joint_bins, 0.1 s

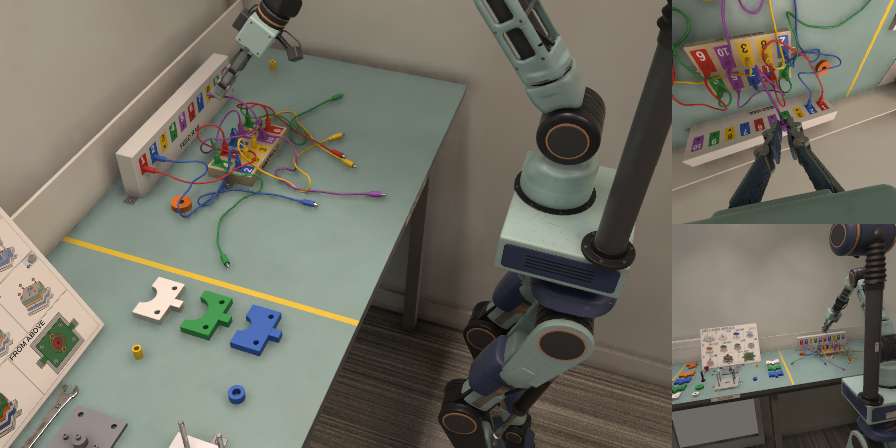R joints -1 31 -10 87 40 37 140, 714 13 1113, 53 25 -81, -17 97 19, 10. Torso joints 406. Base. Camera 27 1138 1928, 27 -69 -68, -93 -36 0

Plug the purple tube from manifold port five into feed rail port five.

133 137 136 130 141 112 122 0 128 128 128 128
